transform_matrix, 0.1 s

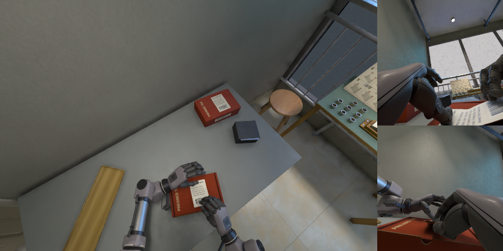R 242 -60 106, 57 66 -49, 68 -5 73, 11, tips 15 33 124, 21 58 125, 5 60 125, -12 63 121, -31 61 109. L 355 -46 119, 15 -88 -45, -49 32 -81, 62, tips 18 -12 123, 24 -89 126, 5 -90 126, -15 -89 122, -37 -88 110. Base. Head 0 63. Camera 224 0 905, 45 0 -89, 0 -100 0
right matrix: -0.457 0.680 0.574 0.242 0.751 -0.050 0.658 -0.060 0.476 0.732 -0.488 0.106; gripper: 0.011; thumb: 0.015 0.033 0.124; index: 0.021 0.058 0.125; middle: 0.005 0.060 0.125; ring: -0.012 0.063 0.121; little: -0.031 0.061 0.109
left matrix: -0.859 -0.488 0.153 0.355 -0.341 0.324 -0.882 -0.046 0.381 -0.810 -0.445 0.119; gripper: 0.062; thumb: 0.018 -0.012 0.123; index: 0.024 -0.089 0.126; middle: 0.005 -0.090 0.126; ring: -0.015 -0.089 0.122; little: -0.037 -0.088 0.110
base: 0.000 0.000 0.000
head: -0.001 1.101

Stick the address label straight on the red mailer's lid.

right matrix: -0.456 0.684 0.570 0.226 0.751 -0.048 0.658 -0.064 0.478 0.728 -0.492 0.107; thumb: 0.017 0.034 0.124; index: 0.021 0.059 0.125; middle: 0.005 0.061 0.125; ring: -0.012 0.061 0.121; little: -0.031 0.060 0.109
left matrix: -0.868 -0.471 0.157 0.353 -0.335 0.322 -0.885 -0.047 0.366 -0.821 -0.438 0.112; gripper: 0.079; thumb: 0.004 0.004 0.120; middle: 0.005 -0.089 0.126; ring: -0.014 -0.089 0.122; little: -0.036 -0.089 0.109
